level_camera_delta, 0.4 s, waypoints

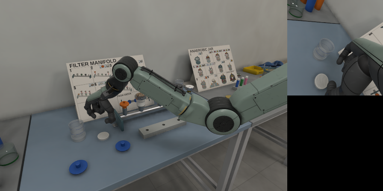R -177 387 571, 0 100 0, -87 0 49, 32, tips 21 21 131, 21 91 133, 8 52 89, -13 49 80. Camera 473, 0 43 90, 100 0 0

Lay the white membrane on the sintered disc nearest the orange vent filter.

R500584500500500500501t500499500i500500500m500500500r500500500
